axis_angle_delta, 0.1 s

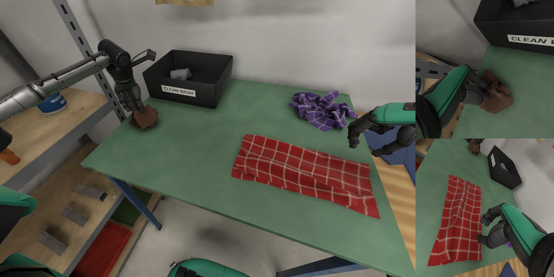R 478 -252 992, 0 0 -100, 48 88 0, 28, tips 15 25 124, 24 69 126, 7 68 125, -10 40 66, -21 39 60. L 544 437 924, -17 -22 -96, -60 -75 28, 0, tips 14 -36 125, 21 -51 126, 4 -52 125, -13 -47 122, -28 -49 110. Base. Head 17 41. Camera 128 25 1308, 64 22 -74, 29 -96 -3

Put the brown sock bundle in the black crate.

right position: 0.0 0.0 0.0; gripper: 2.8; thumb: 0.0 0.0 0.0; index: 0.0 0.0 0.0; middle: 0.0 0.0 0.0; ring: 0.0 0.0 0.0; little: 0.0 0.0 0.0
left position: 0.0 0.0 0.0; rotation: -0.27 0.96 -0.01 0.5; gripper: 0.0; thumb: 0.2 -1.7 -0.6; index: -0.1 1.0 -0.3; middle: 0.0 0.4 -0.2; ring: 0.0 0.0 0.0; little: 0.0 0.0 0.0
base: 0.0 0.0 0.0
